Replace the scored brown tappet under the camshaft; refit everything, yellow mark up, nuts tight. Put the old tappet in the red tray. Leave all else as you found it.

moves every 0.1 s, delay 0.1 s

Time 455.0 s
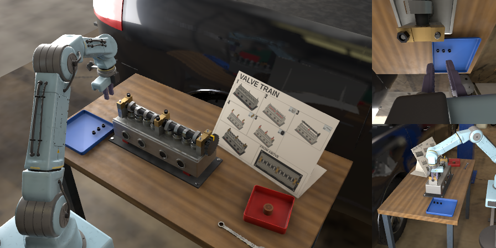C540 R420717550500600500478500403022e409633475

R460542493499450500500
R470550494499450500500
R478553495500451500500
R488552496500456500500
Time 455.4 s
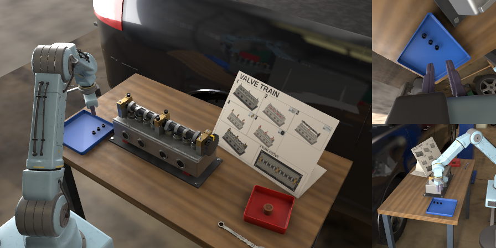C540 R405734547500600500542500409022e408637479

R494545497500464500500
R498532498500480500500
R500517499
R500507500500500500500
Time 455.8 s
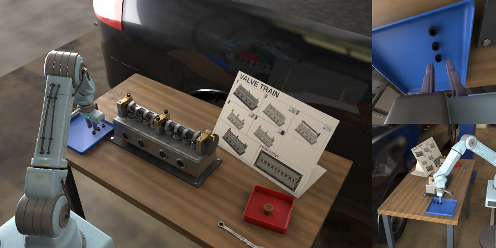C540 R401753546500600500582500442022e411646487

hold
hold
hold
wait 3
R500505500
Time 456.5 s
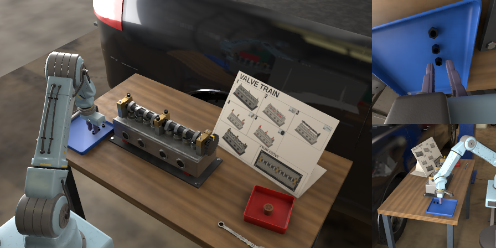C540 R401755546500600500582500442022e411647488

R500509500
R501508500
R502502499
hold
